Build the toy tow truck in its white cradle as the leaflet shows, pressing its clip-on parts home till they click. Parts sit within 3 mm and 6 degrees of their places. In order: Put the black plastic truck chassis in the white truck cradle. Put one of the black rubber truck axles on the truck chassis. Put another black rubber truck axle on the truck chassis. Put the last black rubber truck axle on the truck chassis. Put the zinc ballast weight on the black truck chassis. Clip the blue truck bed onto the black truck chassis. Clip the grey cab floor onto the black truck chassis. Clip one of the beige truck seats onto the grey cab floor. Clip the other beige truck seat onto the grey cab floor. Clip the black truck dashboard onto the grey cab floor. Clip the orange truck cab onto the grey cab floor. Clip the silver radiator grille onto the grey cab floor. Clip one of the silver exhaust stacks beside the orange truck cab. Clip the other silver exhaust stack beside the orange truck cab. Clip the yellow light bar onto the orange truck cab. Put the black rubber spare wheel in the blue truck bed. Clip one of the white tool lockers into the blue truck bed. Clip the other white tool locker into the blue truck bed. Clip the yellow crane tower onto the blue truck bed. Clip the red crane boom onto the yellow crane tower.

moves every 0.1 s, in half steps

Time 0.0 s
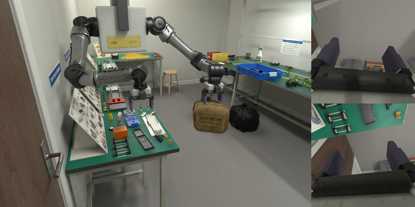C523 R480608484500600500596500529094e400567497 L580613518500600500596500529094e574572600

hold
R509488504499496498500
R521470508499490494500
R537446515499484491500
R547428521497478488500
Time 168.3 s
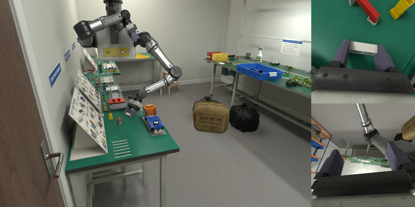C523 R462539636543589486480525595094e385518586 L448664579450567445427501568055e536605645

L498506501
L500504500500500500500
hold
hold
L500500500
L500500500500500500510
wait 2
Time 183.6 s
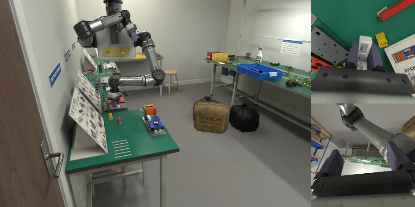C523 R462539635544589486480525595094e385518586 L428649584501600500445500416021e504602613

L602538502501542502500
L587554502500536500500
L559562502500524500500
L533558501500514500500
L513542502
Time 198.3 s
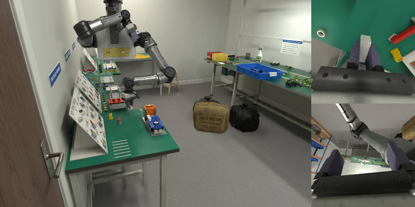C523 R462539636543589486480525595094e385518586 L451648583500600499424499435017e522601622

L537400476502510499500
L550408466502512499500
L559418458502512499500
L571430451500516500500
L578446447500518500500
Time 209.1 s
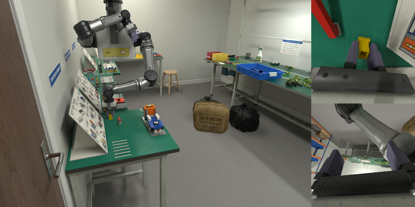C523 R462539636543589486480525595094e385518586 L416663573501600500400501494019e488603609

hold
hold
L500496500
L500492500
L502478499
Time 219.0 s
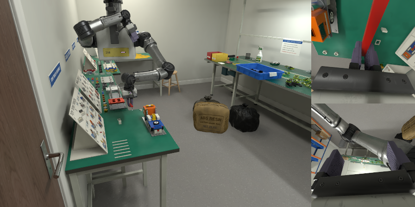C523 R462539636544589486480525595094e385518586 L457635557500600500404500471011e518590610

L596474462
L597484463
L599492462
L598500461
L596512462
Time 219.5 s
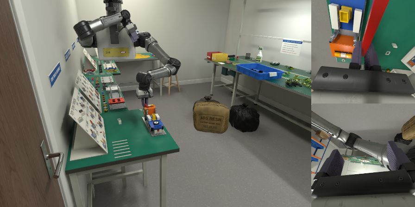C523 R462539635544589486480525595094e385518586 L483632547500600500404500471011e529583613

L587524467
L565536476
L538540486
L516532495
L503518498
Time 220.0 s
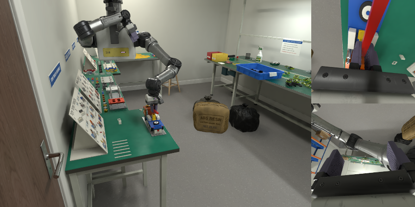C523 R462539636543589486480525595094e385518586 L495640542500600500404500471011e531583615

L499508498
hold
hold
hold
L500506500
L500512500
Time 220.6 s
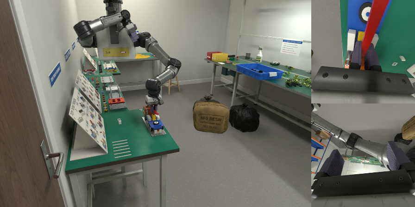C523 R462539635543589486480525595094e385518586 L495642542500600500404500471011e530584615

L500516500
L500514500
L500514500
L500514500
L500514500
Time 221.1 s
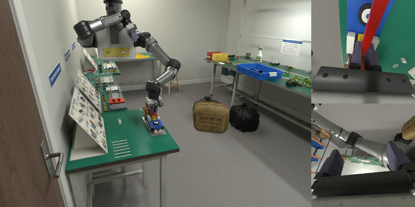C523 R462538635543589486480525595094e385518586 L495644542500600500404500471011e529585615

L499518503
hold
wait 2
L500508500
L500502500500500500510
L500500500
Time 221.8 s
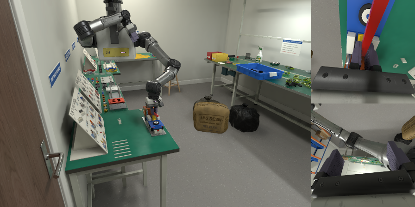C523 R462539636543589486480525595094e385518586 L495644542500600500404500471011e529585615

hold
hold
L500498500
L500492500
L500482500
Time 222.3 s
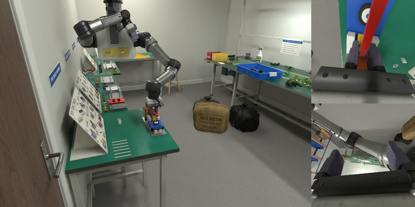C523 R462538635543589486480525595094e385518586 L495644542500600500404500471021e529585615

L501466502
L498450504
L490432518
L479420536500500500540
L472424554500500500540
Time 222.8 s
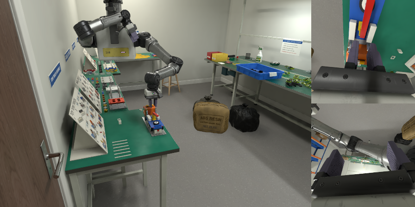C523 R462539635543589486480525595094e385518586 L493629546500600500404500471021e534580616

L469436561500500500540
L471454552500500500540
L477470539503500501540
L487486522503500501540
L497496507501500502540
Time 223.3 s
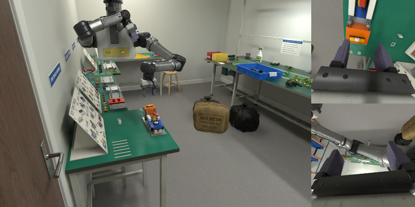C523 R462539636543589486480525595094e385518586 L486618557500600500404500471058e539578619

L500500500500500500536
L500500500
hold
hold
hold
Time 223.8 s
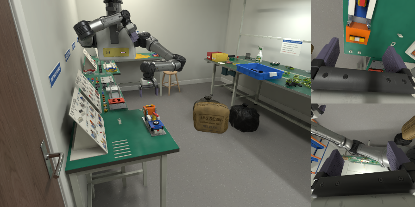C523 R462539636543589486480525595094e385518586 L486618558500600500404500471094e539578620

hold
hold
hold
hold
hold
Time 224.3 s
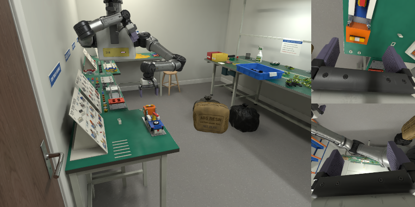C523 R462539636543589486480525595094e385518586 L486618558500600500404500471094e539578620

hold
hold
hold
hold
hold
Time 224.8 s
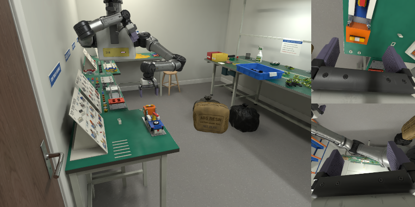C523 R462539636543589486480525595094e385518586 L486618558500600500404500471094e539578620

done
